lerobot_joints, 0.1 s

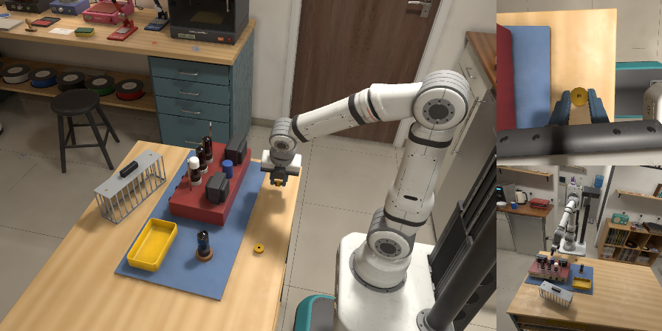R joints 14 -4 131 -18 49 84, 387 -137 904, 4 -25 -97, -100 -6 -3, 25. Torso joints 339. Base. Camera 315 731 1698, 14 -75 -65, -98 -21 2
{"j1.pos": 14.2, "j2.pos": -4.2, "j3.pos": 131.0, "j4.pos": -18.2, "j5.pos": 48.7, "j6.pos": 84.3, "grip.pos": 23, "t1.pos": 339.4, "forward.pos": 0.0, "left.pos": 0.0, "turn_left.pos": 0.0}

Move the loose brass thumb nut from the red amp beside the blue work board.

{"j1.pos": 8.1, "j2.pos": -4.4, "j3.pos": 133.5, "j4.pos": -32.0, "j5.pos": 48.7, "j6.pos": 98.5, "grip.pos": 13, "t1.pos": 339.4, "forward.pos": 0.2, "left.pos": 0.0, "turn_left.pos": 0.0}
